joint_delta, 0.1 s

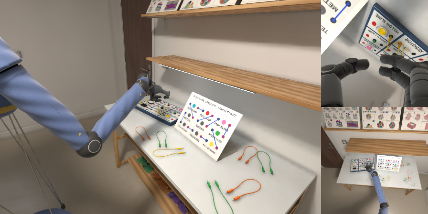R joints 23 15 -7 97 -29 -71 -78, 965 -284 205, 70 -4 -71, -30 89 -35, 21, tips 0 -23 158, 15 21 160, -15 21 160. Torso joints 890. Base. Camera 41 -1028 691, 70 58 -42, 64 -77 1

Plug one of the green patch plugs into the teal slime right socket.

R500499503500497500500501i500500500m500500500 B513513449
